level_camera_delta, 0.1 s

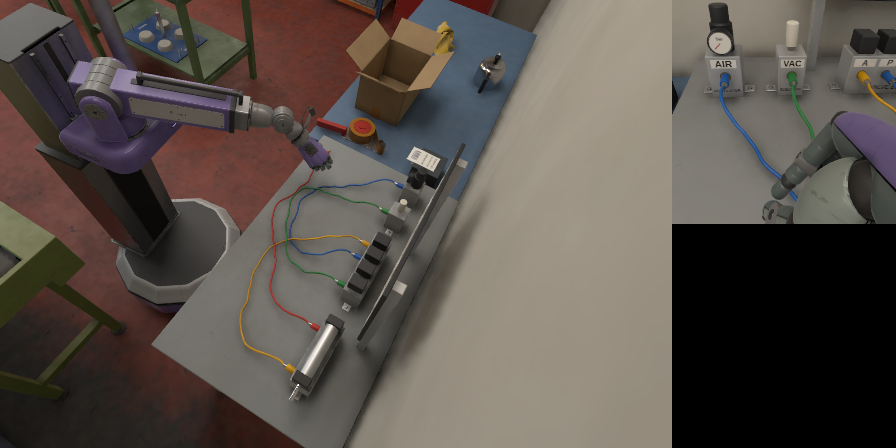R 76 1031 875, 41 83 37, 58 7 -81, 0, tips 15 40 122, 17 57 121, 6 37 86, -8 31 78, -19 32 71. Base. Camera 1126, 8 86 51, 100 -10 0

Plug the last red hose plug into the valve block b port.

R487512527509484508507t500488500i499511502m500500501r500500500l500500501 B500500500
